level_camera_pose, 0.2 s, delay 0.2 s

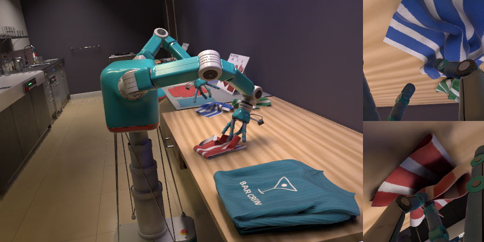R 177 507 1379, -50 83 -25, -75 -56 -35, 0, tips 0 -2 124, 83 0 119, 0 8 128, -76 0 122. L 115 450 1972, 38 91 -18, -42 34 84, 39, tips 0 26 123, 96 0 108, 0 -26 123, -96 0 108. Base. Camera 1357, -3 29 96, 99 11 0
R544627595450583475425444465000t500500500i500500500m500500500r500500500 L529613743538591482458534584039t500500500i500500500m500500500r500500500 B500500500

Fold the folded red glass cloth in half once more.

R545631595448581474424442471000t500531473i502500499m500448451 Lt500499500
